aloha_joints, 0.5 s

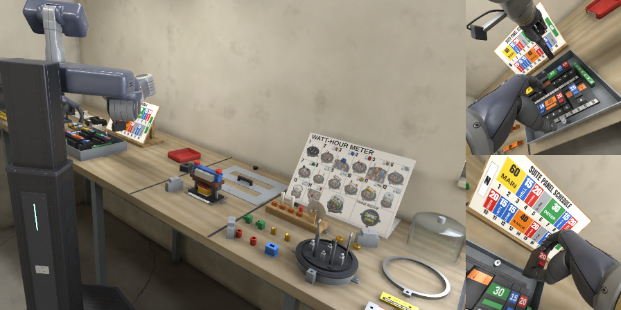R joints -6 95 -101 51 64 -87 95, 632 6 143, -1 0 -100, 80 -59 0, 39, tips 15 17 124, 24 71 125, 6 71 125, -10 42 56, -22 42 51. L joints 63 93 -91 106 86 -51 10, 491 194 153, 0 1 -100, -82 57 0, 80, tips 15 1 124, 24 -95 125, 7 -94 125, -10 -40 66, -21 -39 60. Torso joints 587. Base. Camera -1142 -631 658, 94 1 -34, 4 -100 9
[1.106, 1.629, -1.595, 1.854, 1.506, -0.896, 0.180, 0.84, 0.015, 0.001, 0.124, 0.024, -0.095, 0.125, 0.007, -0.094, 0.125, -0.010, -0.040, 0.066, -0.021, -0.039, 0.060, -0.108, 1.653, -1.768, 0.886, 1.117, -1.518, 1.664, 0.40, 0.015, 0.017, 0.124, 0.024, 0.071, 0.125, 0.006, 0.071, 0.125, -0.010, 0.042, 0.056, -0.022, 0.042, 0.051, 0.587, 0.000, 0.000, 0.000]

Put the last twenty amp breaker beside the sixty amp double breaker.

[1.104, 1.629, -1.595, 1.854, 1.505, -0.897, 0.183, 0.84, 0.015, 0.001, 0.124, 0.024, -0.094, 0.125, 0.007, -0.095, 0.125, -0.010, -0.040, 0.066, -0.021, -0.039, 0.059, -0.106, 1.653, -1.767, 0.888, 1.117, -1.518, 1.664, 0.25, 0.017, 0.038, 0.120, 0.022, 0.059, 0.122, 0.006, 0.062, 0.122, -0.010, 0.042, 0.056, -0.021, 0.041, 0.052, 0.587, -0.008, 0.079, 0.002]
